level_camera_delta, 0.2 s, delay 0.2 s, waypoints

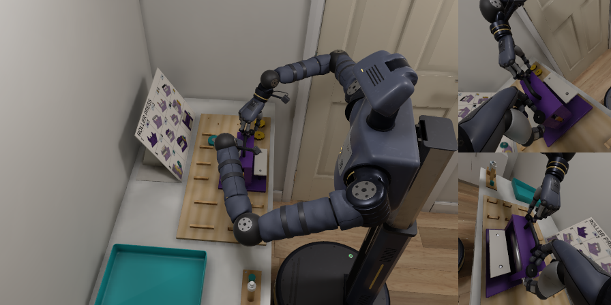R 86 1182 1215, 0 100 0, -73 0 -68, 33, tips 15 23 124, 24 71 126, 6 71 125, -10 40 64, -21 39 58. L 20 1180 1049, -1 100 0, -23 0 -97, 18, tips 16 -24 124, 15 -71 125, 6 -44 69, -9 -40 62, -21 -40 56. Base. Camera 2147, 0 73 68, 100 0 0

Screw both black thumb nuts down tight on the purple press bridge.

R500499499500417500491t500504501i500494500m500494500r500500501l500500501 L501500501501411499495t499497500i500505500m500500505r499500504l500501503 B500500500
